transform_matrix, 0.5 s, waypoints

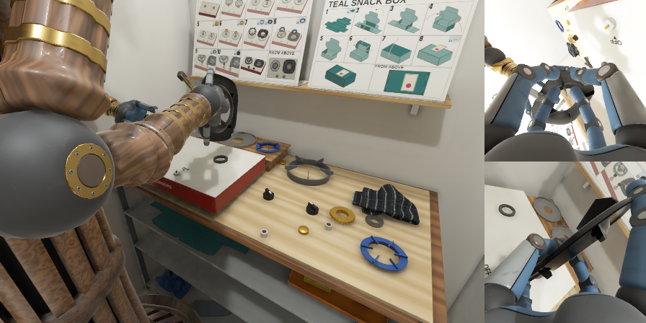R 461 -249 1128, 93 21 -30, 18 -98 -12, 0, tips 0 -5 174, 123 -1 173, -1 7 175, -127 -1 171. L 399 -86 1053, -24 -92 -31, -8 33 -94, 33, tips 0 26 179, 27 0 179, 0 -27 179, -27 0 179. Base. Camera -374 -473 1362, 88 11 -47, 12 -99 -1
right matrix: 0.320 0.185 0.929 0.461 -0.052 -0.976 0.212 -0.249 0.946 -0.117 -0.303 1.128; gripper: 0.000; thumb: 0.000 -0.005 0.174; index: 0.123 -0.001 0.173; middle: -0.001 0.007 0.175; ring: -0.127 -0.001 0.171
left matrix: -0.967 -0.080 -0.241 0.399 0.201 0.334 -0.921 -0.086 0.154 -0.939 -0.307 1.053; gripper: 0.033; thumb: 0.000 0.026 0.179; index: 0.027 0.000 0.179; middle: 0.000 -0.027 0.179; ring: -0.027 0.000 0.179
base: 0.000 0.000 0.000

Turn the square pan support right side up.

right matrix: 0.316 0.186 0.930 0.461 -0.050 -0.976 0.212 -0.250 0.948 -0.113 -0.299 1.128; thumb: 0.000 0.024 0.150; index: 0.116 0.000 0.176; middle: 0.000 -0.036 0.132; ring: -0.119 0.000 0.175
left matrix: -0.845 -0.351 -0.404 0.448 0.410 0.060 -0.910 -0.199 0.344 -0.934 0.093 1.066; gripper: 0.034; thumb: 0.000 0.027 0.179
